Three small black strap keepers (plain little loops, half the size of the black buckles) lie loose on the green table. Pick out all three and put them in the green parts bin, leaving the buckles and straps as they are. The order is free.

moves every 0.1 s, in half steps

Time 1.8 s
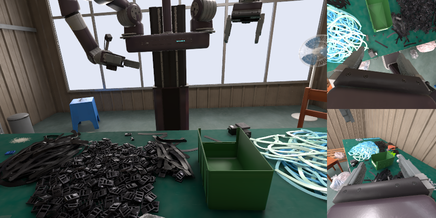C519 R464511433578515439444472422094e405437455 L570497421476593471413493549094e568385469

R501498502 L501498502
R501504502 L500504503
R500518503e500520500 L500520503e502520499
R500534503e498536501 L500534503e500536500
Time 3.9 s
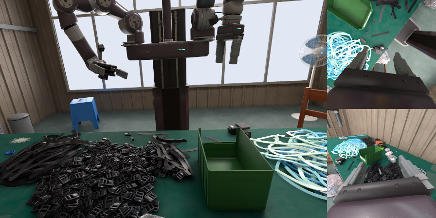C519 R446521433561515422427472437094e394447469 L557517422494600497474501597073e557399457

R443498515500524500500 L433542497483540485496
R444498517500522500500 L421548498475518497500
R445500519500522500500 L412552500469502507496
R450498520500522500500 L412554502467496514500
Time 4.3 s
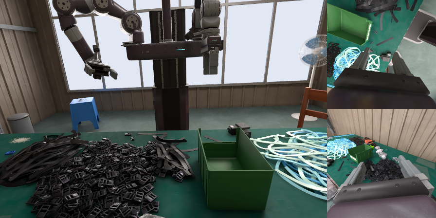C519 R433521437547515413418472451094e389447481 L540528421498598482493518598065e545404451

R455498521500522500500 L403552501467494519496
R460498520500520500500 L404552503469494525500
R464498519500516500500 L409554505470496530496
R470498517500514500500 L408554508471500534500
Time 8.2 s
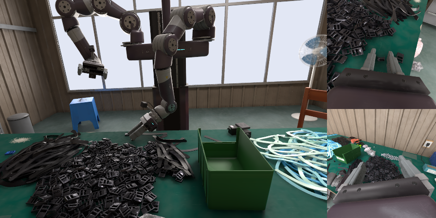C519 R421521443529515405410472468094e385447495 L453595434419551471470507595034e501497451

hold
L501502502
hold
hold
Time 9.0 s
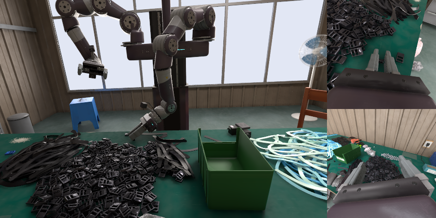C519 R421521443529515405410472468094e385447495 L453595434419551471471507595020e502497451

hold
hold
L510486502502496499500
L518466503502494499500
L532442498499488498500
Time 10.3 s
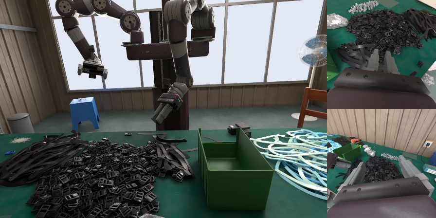C519 R421521443529515405410472468094e385447495 L488568411443557441433510574020e514469436

L591470418502464496500
L591472418502464496500
L588474418501466494500
L588476418502466493500
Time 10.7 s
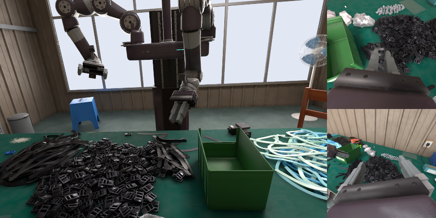C519 R421521443529515405410472468094e385447495 L506563394460559430418511556020e527461430

L589478420503466495500
L588478418502466496500
L590482417503466495500
L588490415505466496500
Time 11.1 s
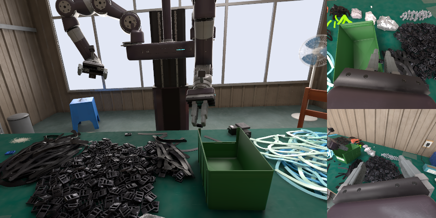C519 R421521443529515405410472468094e385447495 L525559377480562424407512535020e537455426

L584498416504466499500
L572510423504468502500
L559520434503470503500
L541526449503478503500
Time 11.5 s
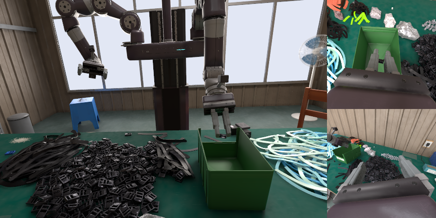C519 R421521442529515405410472468094e385447495 L539562361495564423402510515020e544458424

L525524467501486504500
L513514484
hold
hold
hold
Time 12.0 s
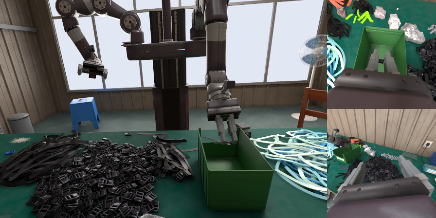C519 R421521443529515405410472468094e385447495 L541565358497564423401508511020e545462423

hold
hold
L501516492501498502500
L502534483500496503500
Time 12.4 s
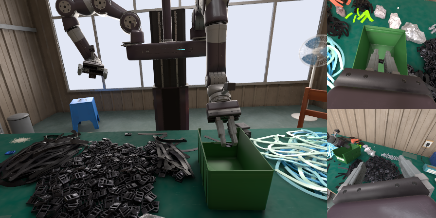C519 R421521443529515405410472468094e385447495 L541568357497564424401508510020e545463422

L502554470498494504500
L501568463499494506500e511630589
L499576464501494507500
L500578469501494507500
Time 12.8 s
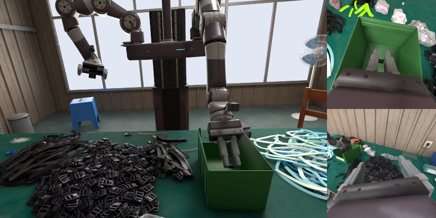C519 R421521442529515405410472468094e385447495 L541581349499565424400504506020e545482429

L500574474499494508500
L499554477
L500536484498498504500e503566516
L501524492500498503500
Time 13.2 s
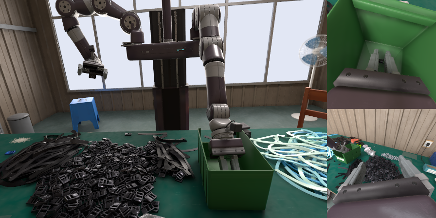C519 R421521442529515405409472468094e385447495 L540593344498564424400500503020e546503435

L500512497
L502502499498500501513
hold
hold
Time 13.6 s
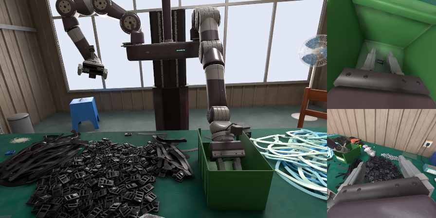C519 R421521443529515405409472468094e385447495 L540594344498564423400500503033e546506436

hold
hold
L501498502
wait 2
L502484509
L503464516500502497500
L503438526501504494500
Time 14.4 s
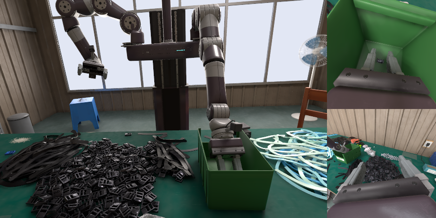C519 R421521442529515405410472468094e385447495 L540591345498564423400501503033e546501435

L505420535499506493500
L506406542499506493500
L507400546501506492500
L508398548501508492500
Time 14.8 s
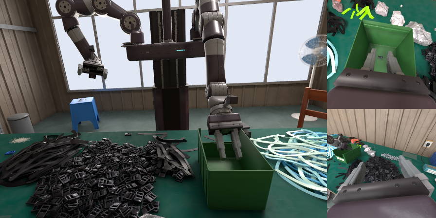C519 R421521443529515405410472468094e385447495 L541572354498564423400506507033e546478437

L512402552501510492505
L526424567499514493500
L536446576496516493505
L534476567497512497500
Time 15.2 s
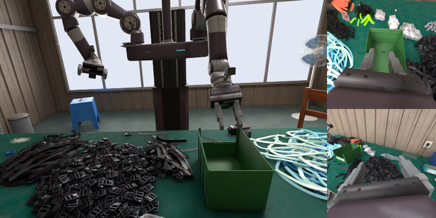C519 R421521443529515405410472468094e385447495 L545556368495563423402513516041e550458445

L528496550498508501500
L524508539498508504500
L525508537498508504500
L528512541498506504504
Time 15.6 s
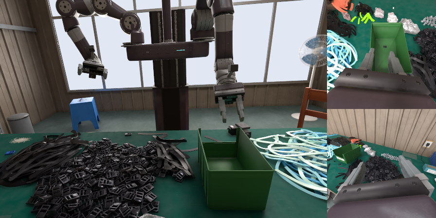C519 R421521443529515405410472468094e385447495 L551556377490562422403512522041e556454441

L540526558498508507500
L548544575498512510500e581542476
L548558572496512511500e590564484
L541570560496512511500
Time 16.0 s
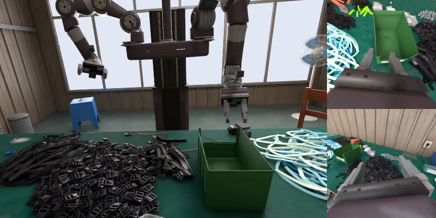C519 R420521443529515405410472468094e385447495 L558563389482560422404508528045e571461438

L531578544498510510500
L519572526498508507500
L509564514499506506500
L502554506501504504500
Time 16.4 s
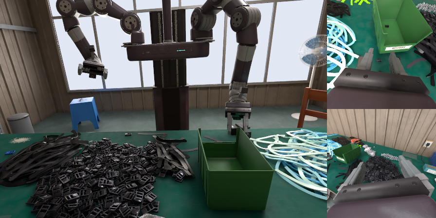C519 R421521443529515405410472468094e386447495 L564581397472557423406502535045e581479441

L500540500
L500526500500500503500
L501512502
hold
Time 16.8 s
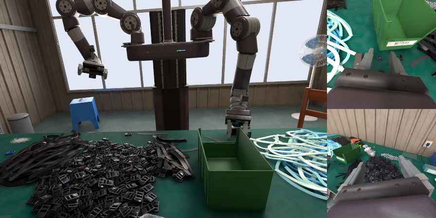C519 R421521442529515405410472468094e386447495 L564587397470556423407500536045e582486442

hold
hold
L499508496500500500489
L500518490500498500500
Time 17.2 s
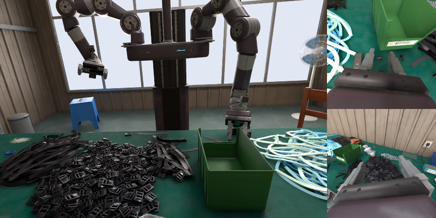C519 R421521443529515405410472468094e386447495 L564588396470557423407500536034e582486442

L498524488
L498526488
L498524491
L499520493
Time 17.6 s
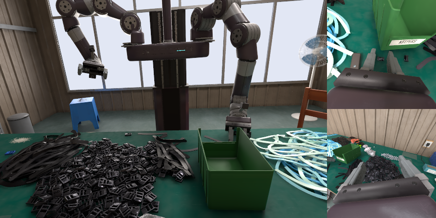C519 R421521442529515405410472468094e386447495 L563594393471557423406500535034e581492439

L499514496
L499510498
L500504500
hold
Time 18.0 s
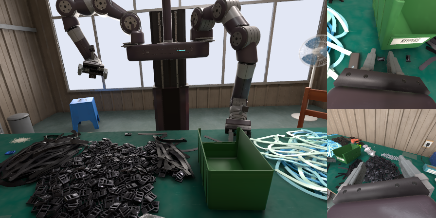C519 R421521443529515405410472468094e386447495 L563596392471557423406500535034e581495438

hold
L501498502500500500466
hold
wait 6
L501500502
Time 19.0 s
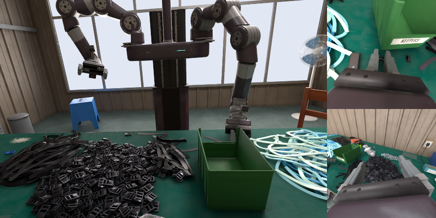C519 R421521443529515405410472468094e386447495 L563596392471557423406500535020e581494438

Le503502485
hold
hold
hold
L493486511500498497500
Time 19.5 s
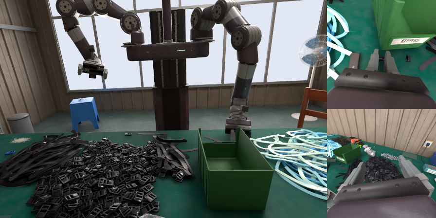C519 R421521443529515405410472468094e386447495 L563596392471557423406500535020e581495437

Re499500498 L487470519499494496500e485472481
L474448521499490493500
L460430520501488492500
L447420502501484489500
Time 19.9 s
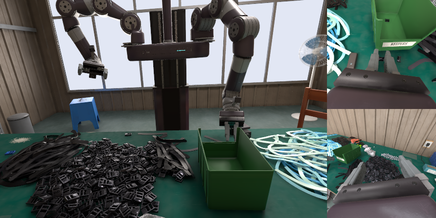C519 R421521442529515405410472468094e385447495 L558586396479558422404504529020e574485431

L440422477503482487500
L441438447507484487500
L447456425508484488500
L460486416509486495500
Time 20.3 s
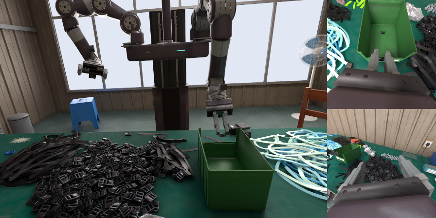C519 R420521443529515405409472468094e385447495 L545573386493563423402512518020e550468426

L475508412508486501500
L488524422508488504500
L495530440504492505500
L496532451502494506500
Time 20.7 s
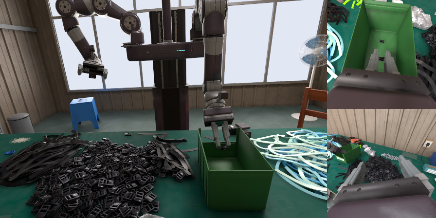C519 R421521442529515405410472468094e385447495 L542577371498567425401509511020e544471424

L496532454504494505500e508564576
L498540447504494505500
L499552444502494506500
L499554452501494507500
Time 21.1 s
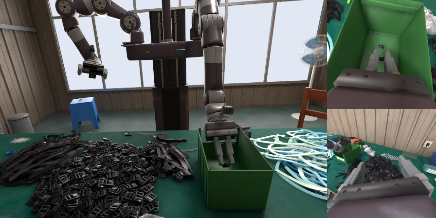C519 R420521443529515405409472468094e385447495 L541587358499568427400505507020e545486432

L501544460499496506500
L503532472501496504500e504560515
L502520483500498503500
L501508492
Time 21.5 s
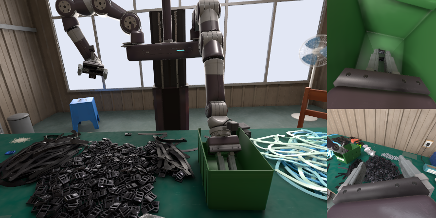C519 R421521442529515405410472468094e385447495 L540594352499569428400502504020e546498434

L503502497498500501513
L503502500
hold
hold
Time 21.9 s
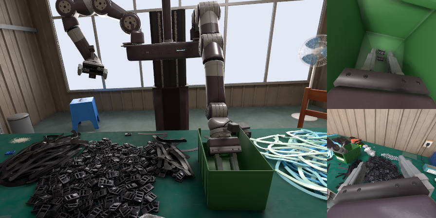C519 R421521443529515405409472468094e385447495 L540595351498568427400501504033e546500434

hold
hold
hold
L502484509499500498500
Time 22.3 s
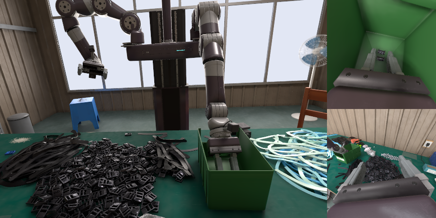C519 R421521443529515405409472468094e385447495 L540595351498568427400502504033e546500435

L502466519500502497500
L504442533499504496500
L505426547498506494500
L505420563498508494500
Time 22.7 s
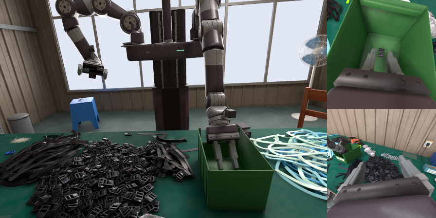C519 R421521442529515405410472468094e385447495 L541586356499568427400504506033e546485435

L503422577496510493503
L503442593495512491500
L504466603494514492500
L505496604490516498500
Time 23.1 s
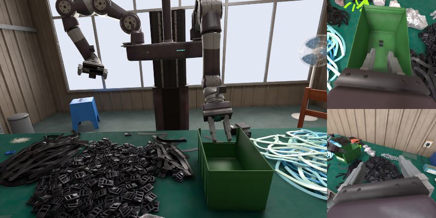C519 R421521443529515405410472468094e385447495 L541572376496565424402511514036e546468441

L506518599490520503500e523518512
L505528573491518508500e528530462
L502530547495516509503e530536448
Re499500498 L502532532496514511500e533540471
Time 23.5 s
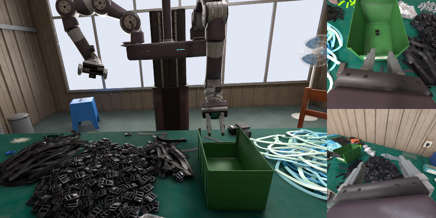C519 R421521443529515405410472468094e385447495 L541577392485561422404509526038e551473437

L502530532496512511500
L502534534499510511500
L502538534500510510500
L501532527501508507500
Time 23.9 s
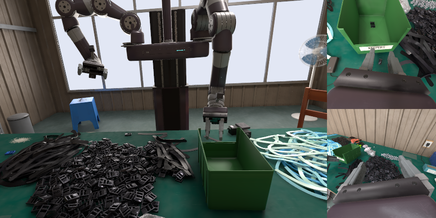C519 R421521443529515405410472468094e385447495 L542585398474558423406503533039e558483438

L500520518499504506500
L500508510500502503500
hold
hold
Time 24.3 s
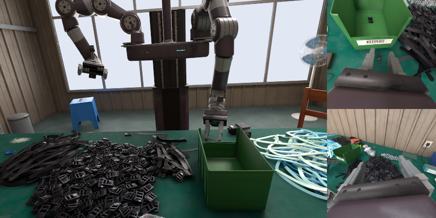C519 R421521442529515405410472468094e385447495 L541588401471557423406500535039e560486439

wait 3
L503500500
hold
L503498500
L503498500
hold
L501500502500500500486
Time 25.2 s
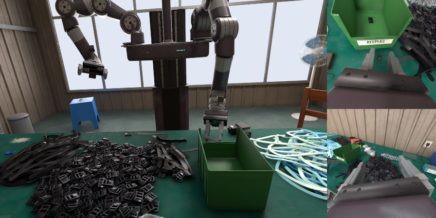C519 R421521443529515405410472468094e385447495 L542588400471558423406500535039e560486439

L500504497
L499514493
L497522490
L497524487
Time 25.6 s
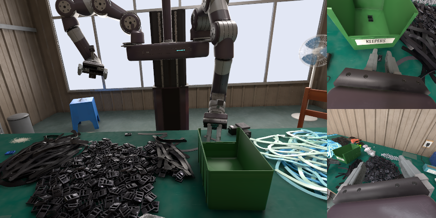C519 R421521443529515405410472468094e385447495 L541591398471558423406500535025e559489439

L498524488
L498522491
L499516496
L499510498
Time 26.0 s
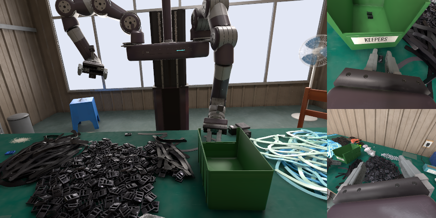C519 R421521442529515405410472468094e385447495 L541596396471558424407500536025e559494436

L500504500
hold
hold
L501500502500500500475
hold
